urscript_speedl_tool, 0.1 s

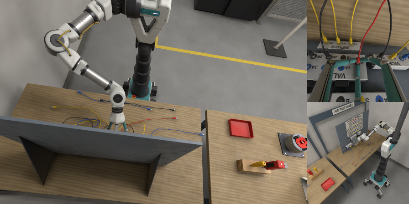R -76 1012 225, 0 76 -65, 86 -33 -38, 13, tips 0 -11 199, 12 6 199, -13 7 200. Base. Camera 1964, 12 89 44, 99 -13 0

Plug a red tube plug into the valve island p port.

speedl(in_tool([0.000, 0.000, 0.006, 0.00, 0.00, 0.00]), a=5)
rq_move(255)
set_thumb([0.000, -0.053, 0.016])
set_index([0.049, 0.052, 0.027])
set_middle([0.019, -0.005, 0.001])
set_base([0.000, 0.000, 0.00])
